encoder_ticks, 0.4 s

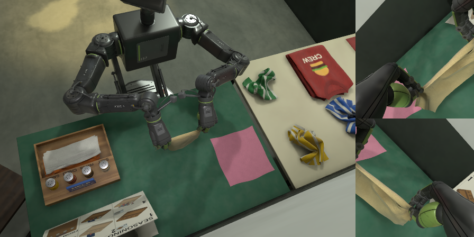R joints 97 37 -77 99 68 -84 53, 548 -125 160, 0 -1 -100, 99 14 0, 0, tips 18 47 121, 23 59 126, 6 54 124, -10 42 56, -22 42 51. L joints 90 26 -68 97 59 -92 56, 545 61 162, 1 0 -100, -99 14 -1, 0, tips 16 -49 122, 26 -48 125, 6 -48 123, -10 -43 56, -22 -42 51. Torso joints 283. Base. Camera 899 -332 1216, -36 27 -89, 39 91 11
3147,2472,1168,3180,2816,1093,2654,0,18,47,121,23,59,126,6,54,124,-10,42,56,-22,42,51,3072,2344,1271,3150,2724,999,2689,0,16,-49,122,26,-48,125,6,-48,123,-10,-43,56,-22,-42,51,283,0,0,2048

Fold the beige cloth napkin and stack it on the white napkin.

3168,2521,1171,3323,2844,1048,2743,0,17,55,117,22,48,122,5,49,121,-10,42,56,-22,42,51,3091,2382,1263,3285,2764,952,2784,0,17,-60,117,20,-37,121,6,-44,120,-10,-43,56,-21,-41,51,279,0,0,2048
